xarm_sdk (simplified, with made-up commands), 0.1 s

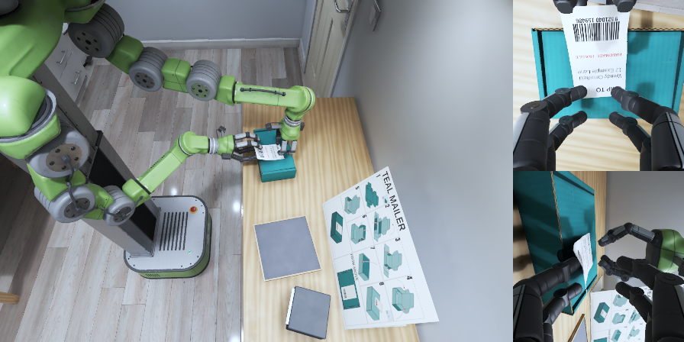R 522 63 968, 94 13 -31, 31 4 95, 43, tips 18 -30 147, 18 30 146, -18 30 147, -18 -30 147. L 629 79 950, -14 -1 -99, -10 99 0, 28, tips 18 22 146, 18 -22 146, -18 -22 147, -18 22 146. Base. Camera 512 -572 1867, 1 51 -86, 100 -3 -1
right.set_servo_cartesian([521.7, 62.6, 967.9, 108.0, -0.2, 97.7])
right.set_gripper_position(292)
right.move_thumb(18.2, -29.6, 146.6)
right.move_index(18.4, 29.8, 146.5)
right.move_middle(-18.4, 30.0, 147.0)
right.move_ring(-18.4, -30.0, 146.5)
left.set_servo_cartesian([629.5, 78.8, 949.7, -180.0, -7.8, -174.1])
left.set_gripper_position(189)
left.move_thumb(18.2, 22.1, 146.2)
left.move_index(18.4, -21.8, 146.2)
left.move_middle(-18.4, -22.2, 146.6)
left.move_ring(-18.4, 22.2, 146.4)
base.move(0.0, 0.0, 0.0)

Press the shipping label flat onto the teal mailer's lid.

right.set_servo_cartesian([521.7, 62.6, 967.8, 108.0, -0.2, 97.7])
right.set_gripper_position(294)
right.move_thumb(18.1, -29.9, 146.6)
right.move_index(18.4, 29.5, 146.3)
right.move_middle(-18.4, 30.2, 147.0)
right.move_ring(-18.4, -29.6, 146.5)
left.set_servo_cartesian([629.0, 78.6, 948.9, -179.4, -6.5, -183.6])
left.move_thumb(18.2, 22.2, 146.2)
left.move_index(18.4, -22.0, 146.2)
left.move_middle(-18.4, -22.4, 146.4)
left.move_ring(-18.4, 22.3, 146.4)
